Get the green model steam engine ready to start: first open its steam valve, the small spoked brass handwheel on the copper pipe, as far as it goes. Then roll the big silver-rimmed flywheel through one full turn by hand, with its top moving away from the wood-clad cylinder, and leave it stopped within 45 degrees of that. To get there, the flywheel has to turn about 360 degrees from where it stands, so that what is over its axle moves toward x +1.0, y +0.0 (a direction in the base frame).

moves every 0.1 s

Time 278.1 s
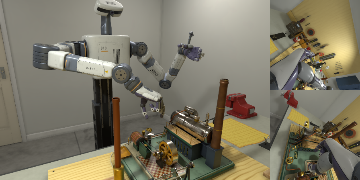C515 R522572414513599496599486492030t515516624i515578625m506543574r490541566l478539559e412512426 L573506480440489421424476560096t515512623i521394624m504394625r487393622l472396602e562571582

R504500481497531493500e495503500
R505502481496531493500e498517501
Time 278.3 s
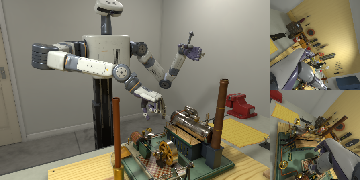C515 R522572410517598491594481472030t515516624i515578625m506543574r490541566l478539559e410512426 L573506480440489421424476560096t515512623i521394624m504394625r487393622l472396602e562571582

R505502479495533492500e504525502
R506501479494534491500e510527503
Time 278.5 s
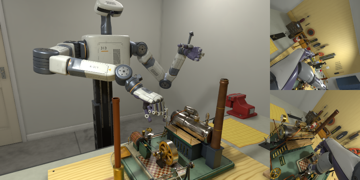C515 R524572406520597484584475453030t515516624i515578625m506543574r490541566l478539559e411517426 L573506480440489421424476560096t515512623i521394624m504394625r487393622l472396602e562571582

R506501479494534492500
R507501478495534492500
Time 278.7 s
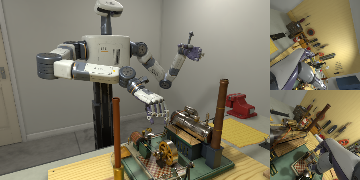C515 R525572402520595476570469436030t515516624i515578625m506543574r490541566l478539559e414522427 L573506480440489421424476560096t515512623i521394624m504394625r487393622l472396602e563571581

R506501480496531493500
R505503483496527494500
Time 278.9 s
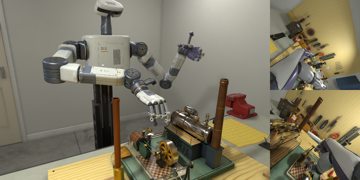C515 R526572398520593470554464424030t515516624i515578625m506543574r490541566l478539559e419526428 L573506480440489421424476560096t515512623i521394624m504394625r487393622l472396602e563571581

R503502487496521496500
R502502491497515497500
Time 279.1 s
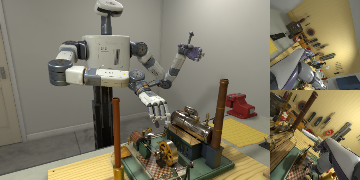C515 R527573395518592465542460419030t515516624i515578625m506543574r490541566l478539559e423529429 L573506480440489421424476560096t515512623i521394624m504394625r487393622l472396602e563571581

R501500495499509498500
R500501498
